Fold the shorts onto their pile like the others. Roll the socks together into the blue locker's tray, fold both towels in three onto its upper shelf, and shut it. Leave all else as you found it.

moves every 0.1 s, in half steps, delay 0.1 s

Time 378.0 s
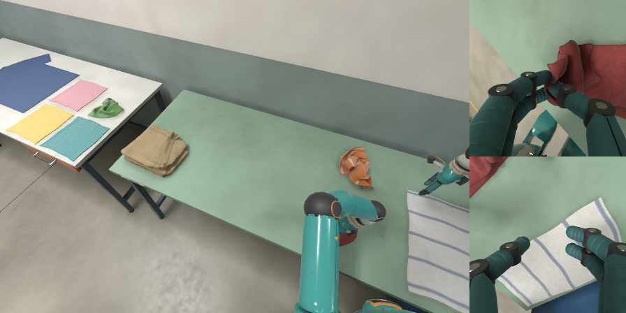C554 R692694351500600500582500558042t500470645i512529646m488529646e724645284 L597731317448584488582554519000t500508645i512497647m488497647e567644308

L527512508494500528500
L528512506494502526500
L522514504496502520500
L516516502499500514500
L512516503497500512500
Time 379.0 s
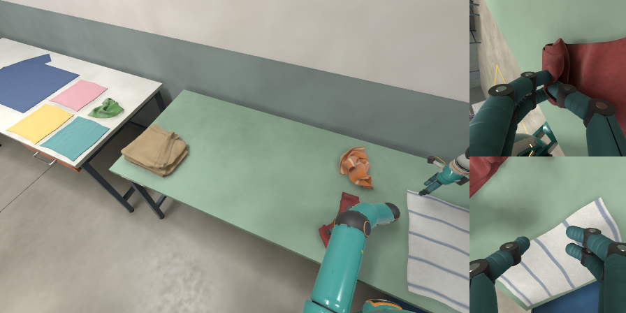C554 R692694351500600500582500558042t500470645i512529646m488529646e724645284 L605737318426566483564576515000t500508645i512497647m488497647e588661303

hold
L504504501
L509508504499500502500
L512508503
L510508502499500502500
L506506500499500502500
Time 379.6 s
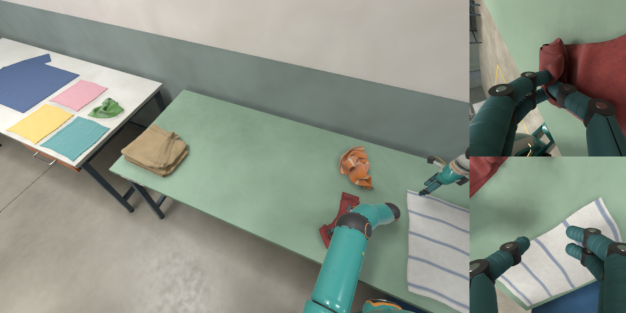C554 R692694351500600500582500558042t500470645i512529646m488529646e724645284 L607738319426565483563576515000t500508645i512497647m488497647e591664302

hold
L500500500
hold
Lt500472483i500523486m500523487
L500498500t500484490i500511492m500511492
L497496501t500508499i500488499m500488499
L496496500t500525501i500476500m500475500
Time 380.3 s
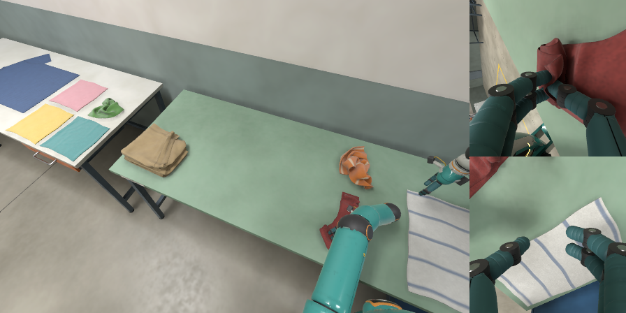C554 R692694351500600500582500558042t500470645i512529646m488529646e724645284 L608738319425564482562577515000t500508644i512496646m488496646e591665302

L496496499t500529502i500469501m500474501
L498494499i500476501m500477501
L500496500t500514500i500488500m500488500
L506498500t500512501
L510498502t500512501
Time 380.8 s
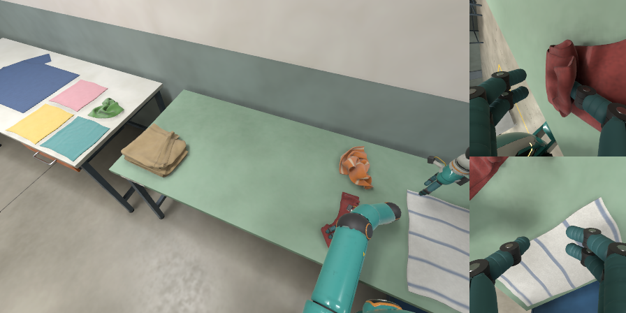C554 R692694351500600500582500558042t500470645i512529646m488529646e724645284 L607736319425564482562577515047t500531644i512466647m488467647e591663302

L514498501t500511501
L518496503t500511501
L520494504
L520492504t500508501
L512494503
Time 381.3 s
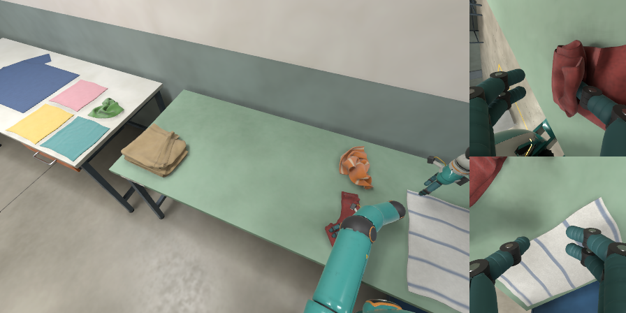C554 R692694351500600500582500558042t500470645i512529646m488529646e724645284 L611734320425564482562577515056t500539645i512466647m488466647e595665299

Lt500503501
Lt500501501
Lt500499501
Lt500499500
Lt500498500
Lt500498500
Lt500498500
Lt500498499
Lt500498499
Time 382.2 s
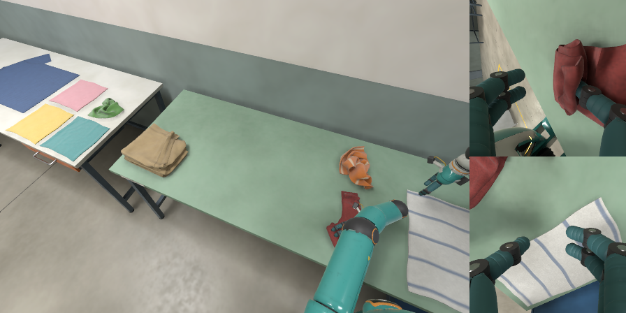C554 R692694351500600500582500558042t500470645i512529646m488529646e724645284 L612734320425564482563577515053t500536645i512466647m488466647e595665299

Lt500498499
Lt500499500
L500494500503500493500
L497482501506500479500
L497470503506500468500
L496468500507500466500
L492476499507500466500
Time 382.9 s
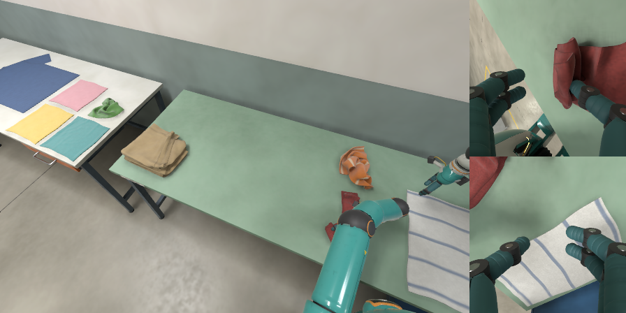C554 R692694351500600500582500558042t500470645i512529646m488529646e724645284 L612730320437576486574565517052t500535645i512466647m488466647e584651304

L488488497506500468500e430442514
L484496496506500468500e427452512
L483500495508498469500
L481502495506498468500
L482498497506500468500
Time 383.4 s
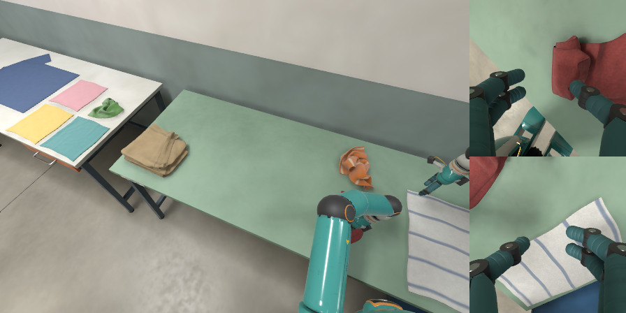C554 R692694351500600500582500558042t500470645i512529646m488529646e724645284 L608728319466594492591535521052t500535645i512466647m488466647e563639307

L482500497508500469500
L480500496508500469500
L481500495506500468500
L481502495506500468500
L486502497505500476500
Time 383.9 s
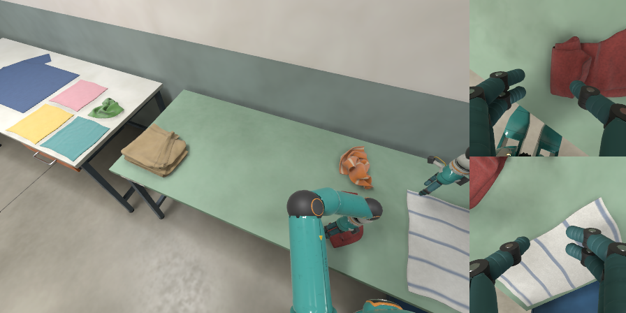C554 R692694351500600500582500558042t500470645i512529646m488529646e724645284 L604728318495600499597505522052t500535645i512466647m488466647e541636307

hold
L500500500
hold
hold
R471510486501504498500t500503500i500499500m500499500 L479490511500492500500t500509500i500492500m500492500
